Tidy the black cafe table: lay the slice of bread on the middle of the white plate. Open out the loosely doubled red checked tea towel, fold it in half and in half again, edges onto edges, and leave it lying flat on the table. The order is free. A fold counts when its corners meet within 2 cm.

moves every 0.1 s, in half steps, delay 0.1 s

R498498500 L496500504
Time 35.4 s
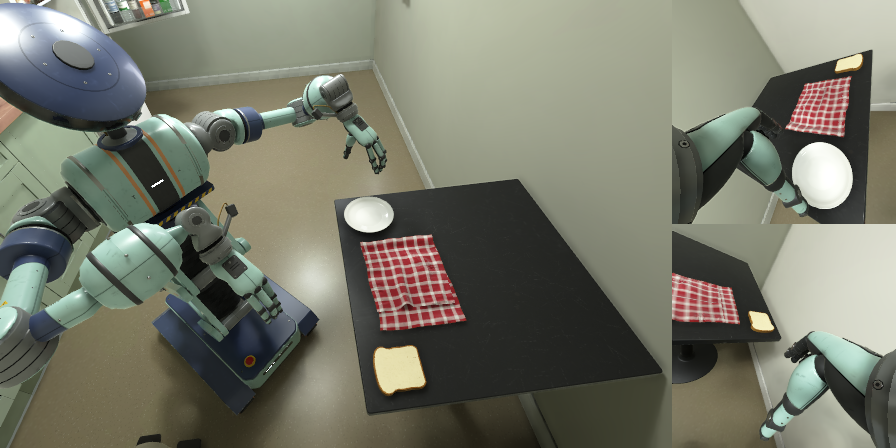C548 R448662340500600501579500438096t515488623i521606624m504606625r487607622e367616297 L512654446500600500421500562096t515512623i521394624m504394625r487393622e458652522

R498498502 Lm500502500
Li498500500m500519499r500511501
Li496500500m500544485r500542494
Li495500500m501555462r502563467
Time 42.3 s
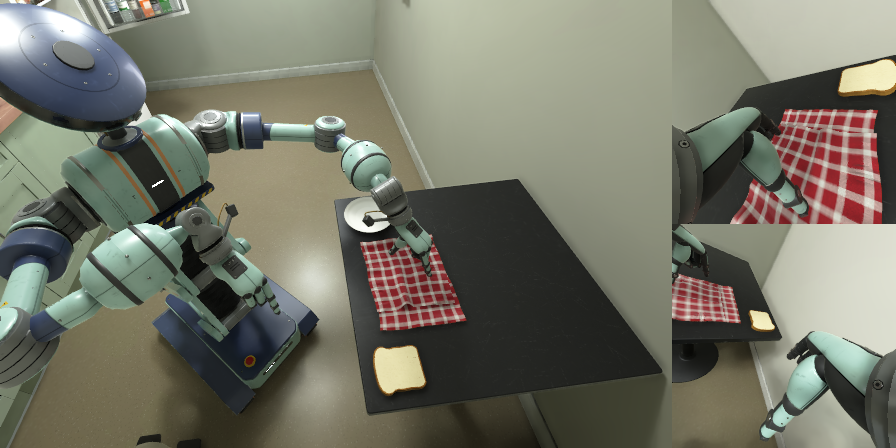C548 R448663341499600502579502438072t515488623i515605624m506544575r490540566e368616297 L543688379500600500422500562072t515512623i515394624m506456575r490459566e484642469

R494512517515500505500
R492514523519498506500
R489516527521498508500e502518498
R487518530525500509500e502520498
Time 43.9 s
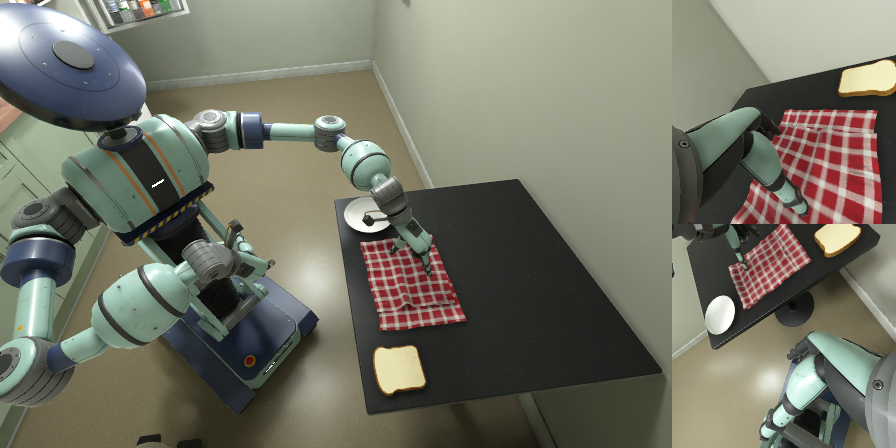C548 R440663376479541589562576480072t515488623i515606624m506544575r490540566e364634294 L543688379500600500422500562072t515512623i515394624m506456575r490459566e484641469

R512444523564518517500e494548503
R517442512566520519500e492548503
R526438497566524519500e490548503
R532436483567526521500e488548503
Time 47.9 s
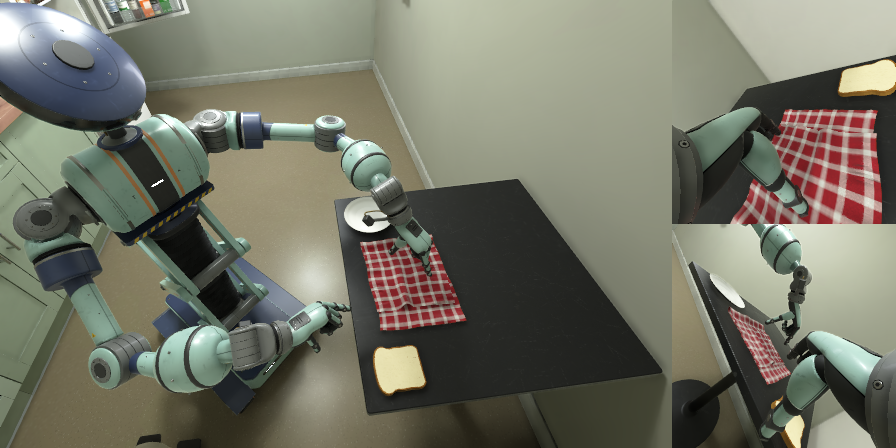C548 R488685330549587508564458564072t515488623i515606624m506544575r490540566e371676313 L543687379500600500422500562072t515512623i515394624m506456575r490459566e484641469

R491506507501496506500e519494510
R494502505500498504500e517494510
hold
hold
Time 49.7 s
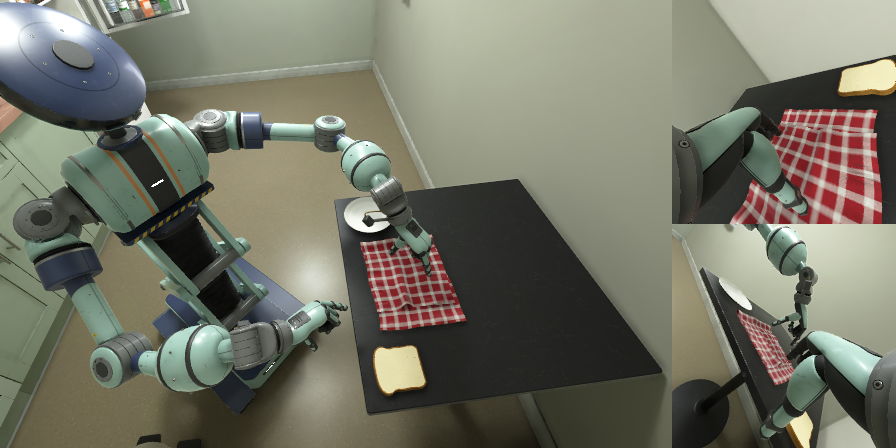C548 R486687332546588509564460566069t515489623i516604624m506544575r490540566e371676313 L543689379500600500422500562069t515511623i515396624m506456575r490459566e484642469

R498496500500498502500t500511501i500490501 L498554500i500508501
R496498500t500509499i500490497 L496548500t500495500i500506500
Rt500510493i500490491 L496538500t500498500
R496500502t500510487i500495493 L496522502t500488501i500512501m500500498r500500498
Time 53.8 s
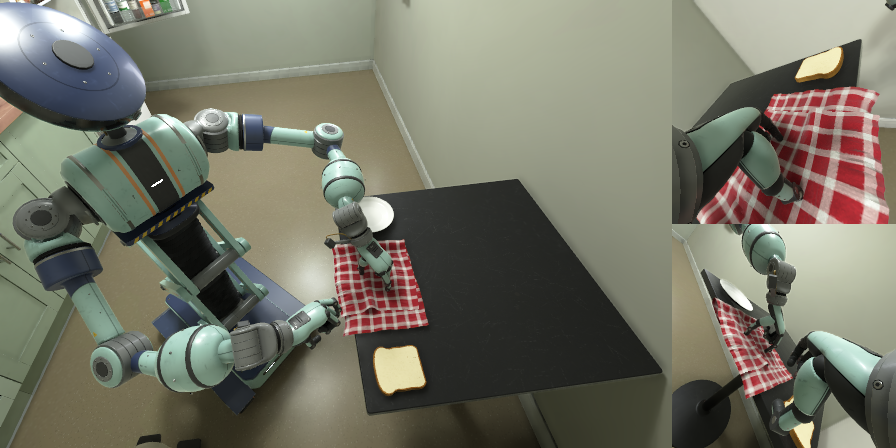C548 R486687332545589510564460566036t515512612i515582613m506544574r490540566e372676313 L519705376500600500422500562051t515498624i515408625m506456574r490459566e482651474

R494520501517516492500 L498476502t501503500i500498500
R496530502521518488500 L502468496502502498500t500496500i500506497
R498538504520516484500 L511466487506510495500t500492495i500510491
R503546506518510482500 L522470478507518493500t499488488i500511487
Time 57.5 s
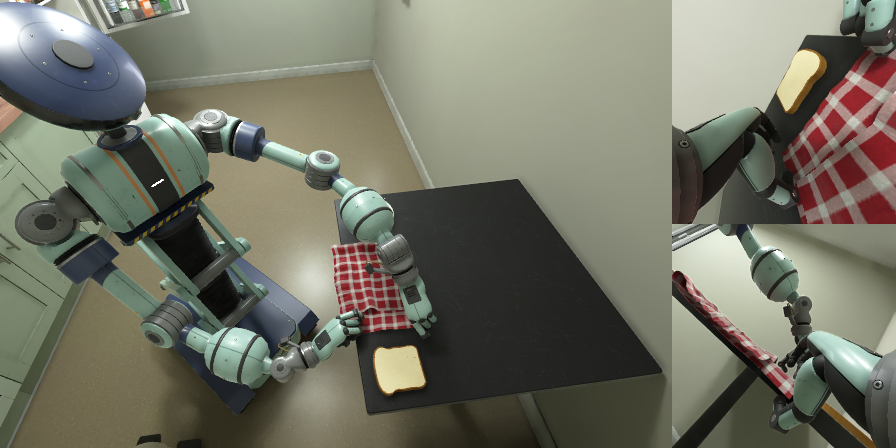C548 R504712342577555532544418536030t516516608i516577608m506544574r490540566e381691339 L550704345547588504489501599030t516484607i516422608m506456575r490460566e479650435

R492490499t501505499i501495500e515482488 L488502499
R492490499t501505500i501495500e513482491 L488502501
R490490499i500495500e513484493 L490502501
R490488499t500502500i500495500e514484495 L490502501
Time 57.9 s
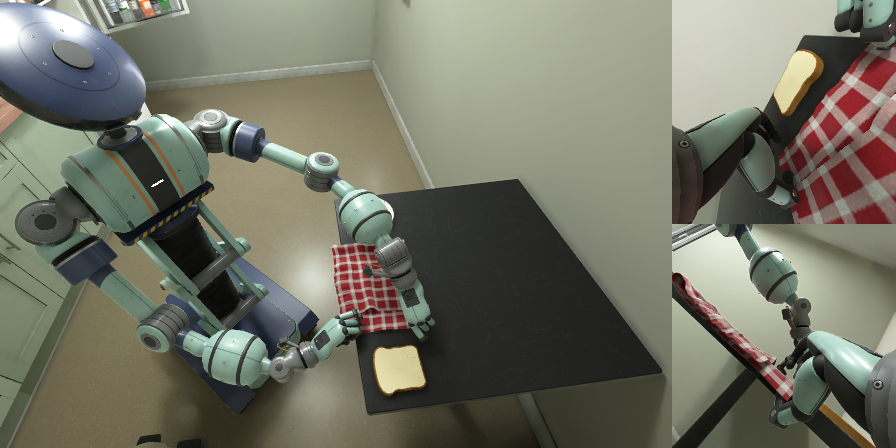C548 R503711342577555532544418536022t517521606i517572608m506544574r490540566e379690336 L549706344547588504489501599030t516484607i516422608m506456575r490460566e478650434

R490490499i500495500e514486495 L490502501
R492492499t500501500i501495500m500500501 L490502505
R492494499t501503500i501495500 L490504505
R492494499t501504500i501495500 L493504507
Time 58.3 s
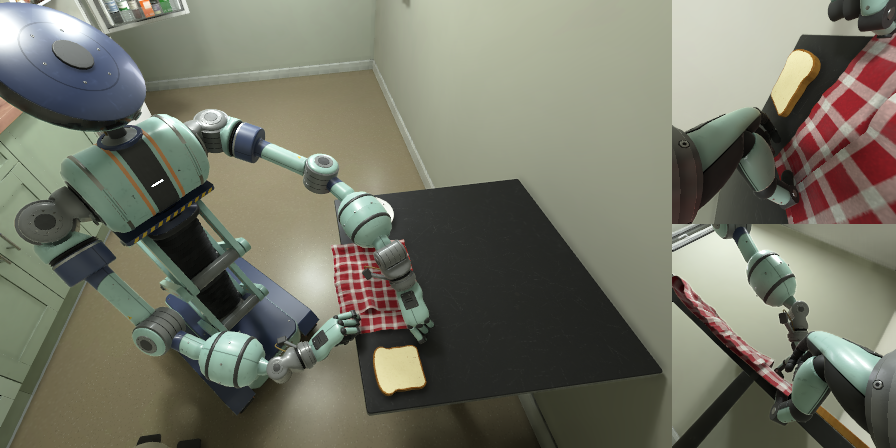C548 R502710341577555532544418537017t517523606i517566608m506544574r490540566e377690334 L548708343547588504489501599030t516484607i516422608m506456575r490460566e478651434

R492496499t500505500i500495500 L492506505
R496496502t500504500i500495500 L492496505t501500500
R498498502t500504500i500495500
Rt500504500i500495500
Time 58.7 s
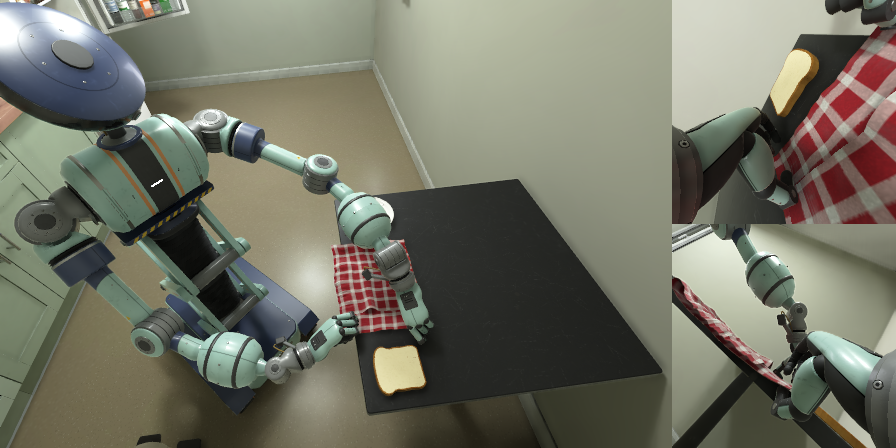C548 R502709341577555532544418536009t517528606i518561608m506544575r490540566e377691334 L548708343547588504489501599030t515484607i516422608m506456575r490460566e478651433

Rt500504500i500495500
Rt500504500i501495500
Rt500504500i501495500
Rt500504500i501495499
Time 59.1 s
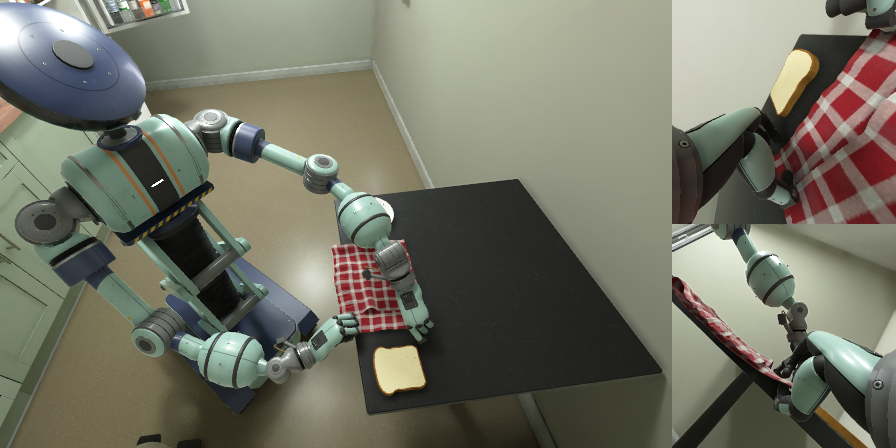C548 R502709341577555532544418536001t517533607i519555608m506544574r490540566e377691334 L548708343547588504489501599030t516484607i516422608m506456575r490460566e478651433

Rt500504500i500495499
Rt500504500i500495499
hold
Rt500501499i500499499
Rt501504498i501496497m500500499r500500499 L493498507t501500500
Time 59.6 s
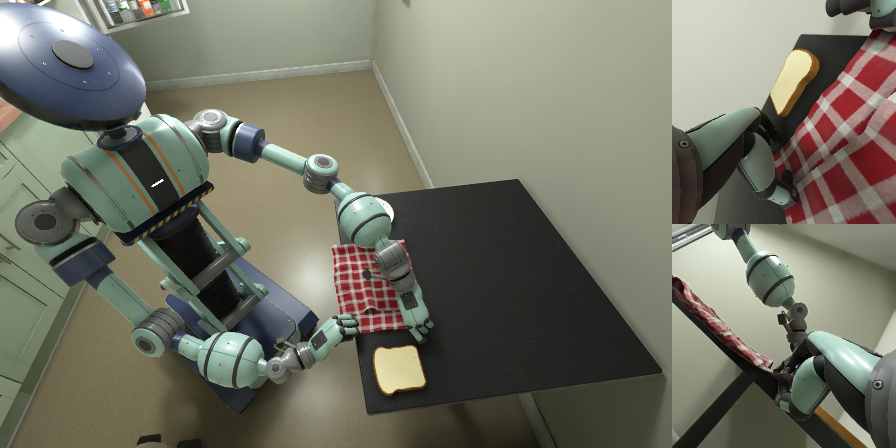C548 R502709341577555532544418536000t517536607i519551609m506544575r490540566e377691334 L548708343547588504489501599030t516484607i516422608m506456575r490460566e478651433

Rt501506497i502494496m500500497r500500497 L493500507t501496500i500504500
Rt500505498i501495497 Lt501495500i501505500
Rm500500497r500500497 Lt501495500i501505500
Rm500500497r500500497 Lt501496500i500505500
Rm500500497 Li500505500
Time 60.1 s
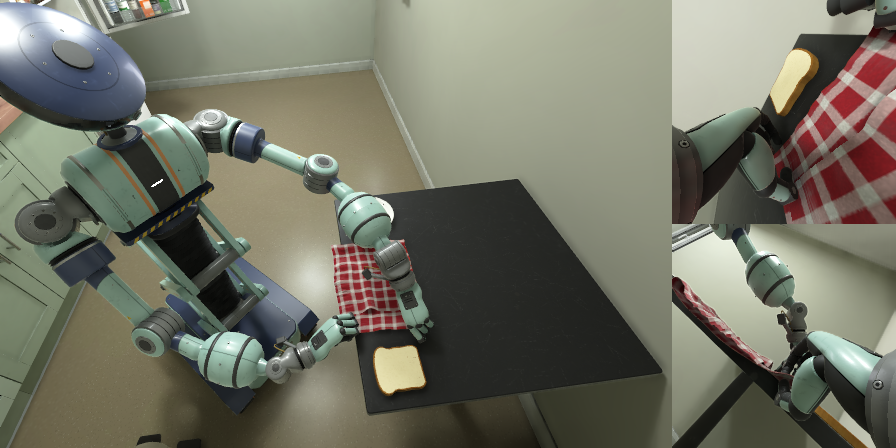C548 R502709341577555532544418537000t518537607i520551608m506544571r490540563e377691334 L548708344547588504489501599023t516480606i517427608m506456575r490460566e478651434

Rm500500497r500500497 Li500505500
Rm500500497r500501498 Lt501499500i501505500
Rm500500497r500501498 Lt501497500i500505500
L492500505t501496500i500505500
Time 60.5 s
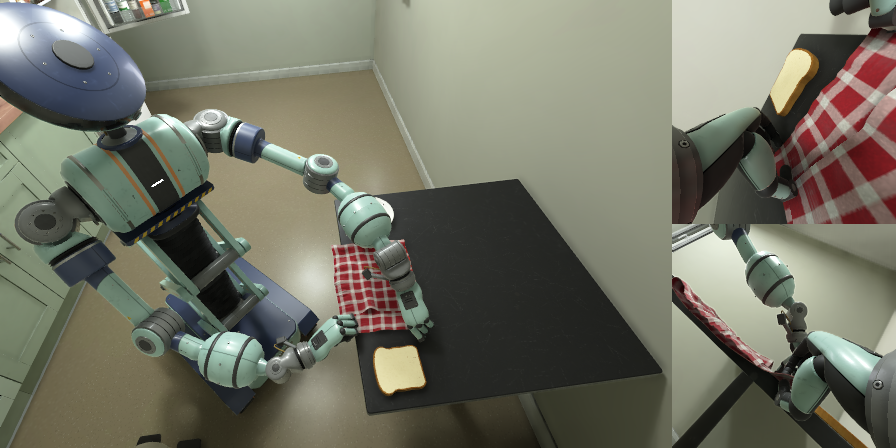C548 R502709341577555532544418537000t517537607i519551608m506544568r490541559e377691334 L548708344547588504489501599018t516477606i517432608m506456575r490460566e478651434

Rt500505497i501495496m500501498r500501498 Lt501496500i500505500
L492502505t501496500i500505500
Lt501496500i501505500
Ri501494497m500500499r500501499 Li501505500
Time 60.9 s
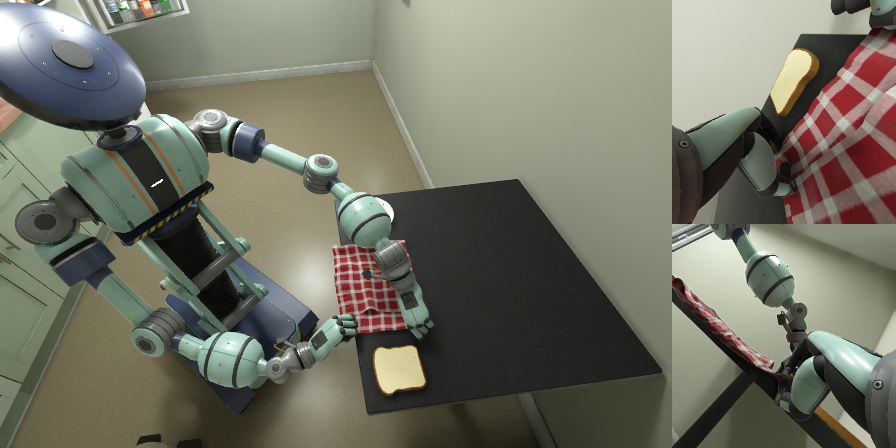C548 R502709341577555532544418537000t517537607i519551608m506545565r490542557e377691334 L548708344547588504489501599011t517473606i518438608m506456575r490460566e478652433

Lt501497500i501505500
Rm500500498 Lt501496500i500504500
Rt501506497r500500499 Lt501496501i500504501
L492504505t500496501i500504501
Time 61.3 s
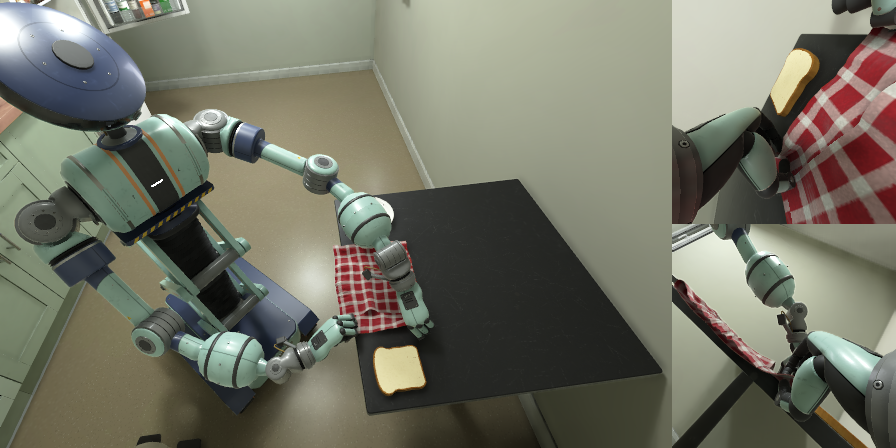C548 R502709341577555532544418537000t517537607i519550608m506545564r490543557e377691334 L548708343547588504489501599004t517469606i519443607m506456575r490460566e478652433

Lt500496501i500504501
Ri501494496 L493504507i501505500
Rt501507497 Lt501497500
Lt501497500i501505499
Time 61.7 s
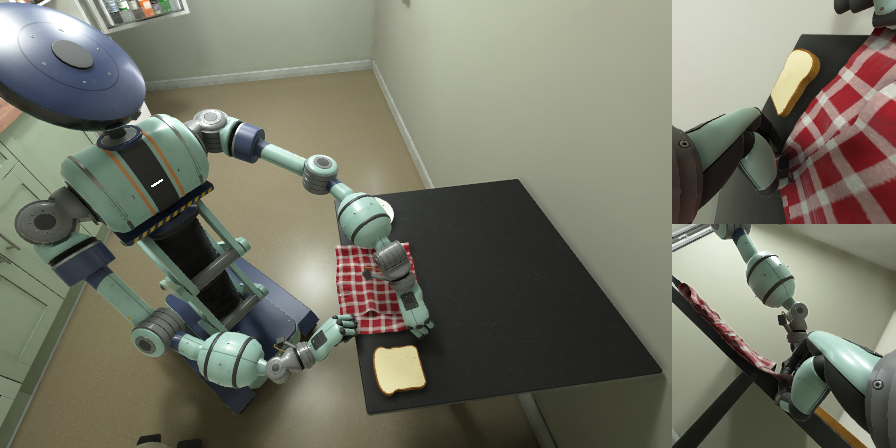C548 R502709341577555532544418537000t518537607i519550608m506545563r490543556e377691334 L548708343547588504489502599000t517464607i519447608m506456575r490460566e478652433

L491504509t501496500
Ri502493496 Lt501500499i500502499
L493504509t501497498i500503498m500500499r500499499
Lt501494497i501506497m500500497r500500497
Rt501508496 Lt501492496i501508496
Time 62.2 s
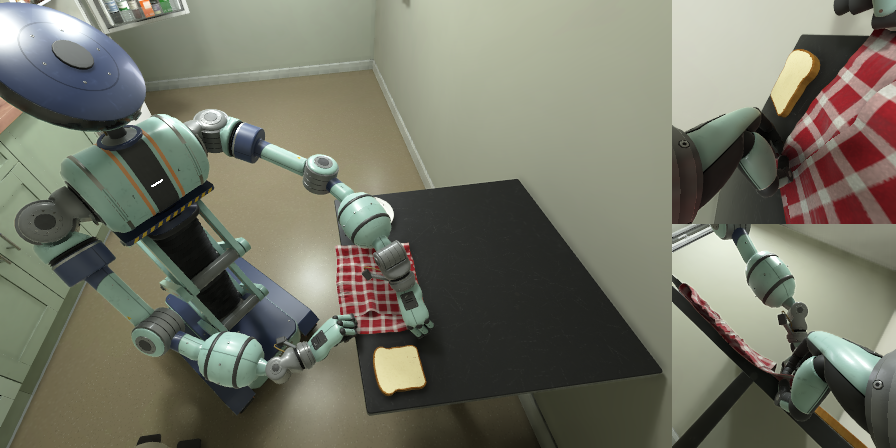C548 R502709341577555532544418537000t518537607i519550608m506545563r490543556e377691334 L548708343547588504489502599000t517463606i519448608m506456574r490460566e478652433

Ri502493495 Lm500500497r500500497
Lm500500497r500500497
Lm500500497r500500497
Lm500500497r500500497
Ri502492495 Lm500500497r500500497
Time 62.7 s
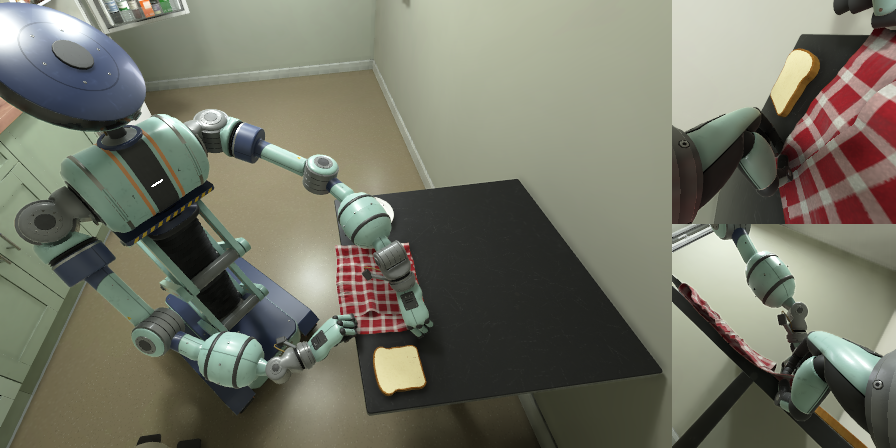C548 R502709341577555532544418537000t518537607i519550608m506545563r490543556e377691334 L548708343547588504489502599000t517462606i519449607m506456569r490460561e478652433

R496492500496498502500 L493500509m500500497r500499497
R498486500492496505500 L493496511m500500497
R498478498486494505500 L493492511m500500497r500499498
R498472500481492508500 L495484511m500500497r500499499
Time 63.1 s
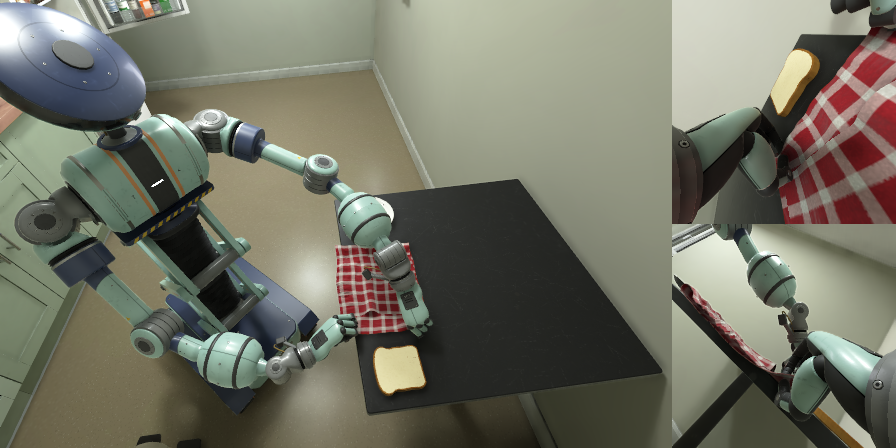C548 R502708341576557532544419539000t518537607i519550608m506545563r490543556e377689333 L548708344547588504489501599000t517463606i519449608m507456566r490459558e478651434

R498466500477490508500 L495478509502500500500t501494497i501506497m500499498r500499499
R498464498475490507500 L495476509t501496498i501504498r500498499
R498464500472490505500 L493476511i501503498m500500501r500499500
R496464504472490503500 L494474515500498500500m500501502r500500501
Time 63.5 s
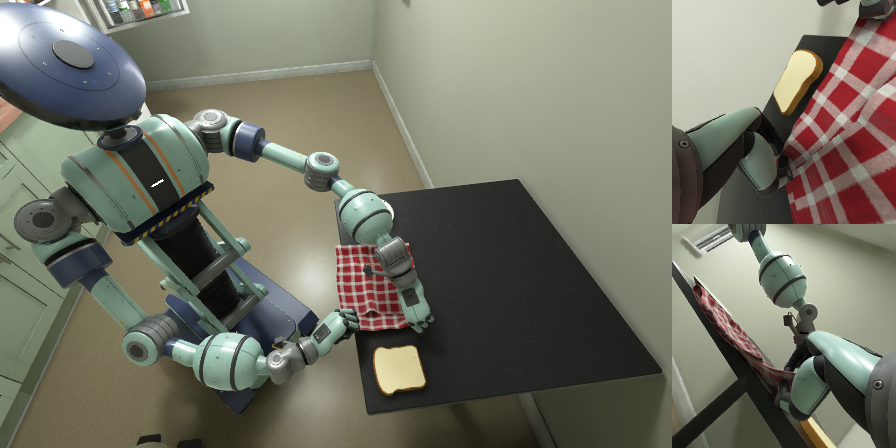C548 R502703340570566527545429555000t517537607i519550608m506545563r490543556e378683326 L549705345547588505489500599000t517463606i519449608m507455563r490458556e479650435

R497462510470492501500 L494468515r500501502
R495460513470494499500 L494464515m500500502
R495458513470496499500 L494460517
R494462515472496497500 L494460517r500500501
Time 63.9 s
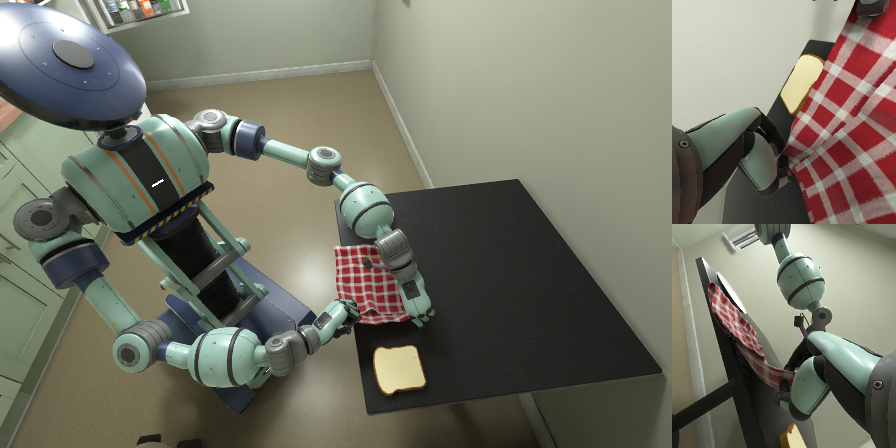C548 R502696341568571516542444571000t517537606i519550608m506545563r490543556e379676320 L549699347546588506488500599000t517463606i520448608m507456565r490458558e480648438

R495466515476498497500e513468489 L494466515
R495470513479498496500 L495472513
R495478507486498497500 L495480509
hold
